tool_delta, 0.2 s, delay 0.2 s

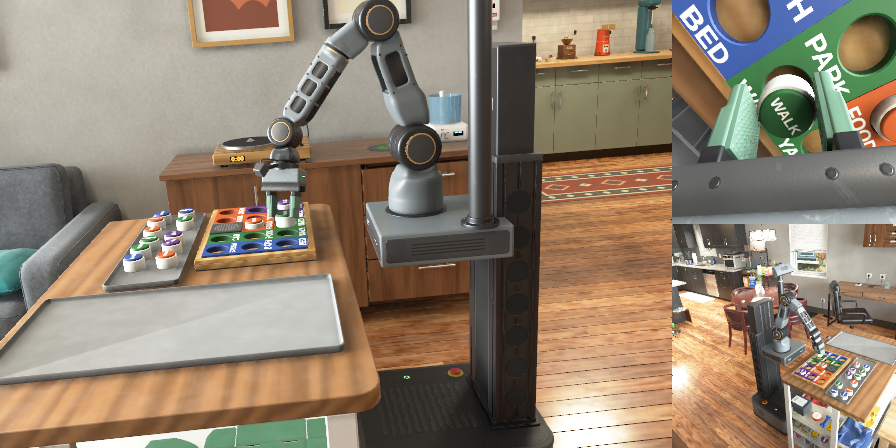R -153 407 1463, -9 95 -29, -96 0 29, 44. Base. Camera 1291, -2 29 96, 100 7 0

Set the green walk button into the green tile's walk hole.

R492500529500500501490
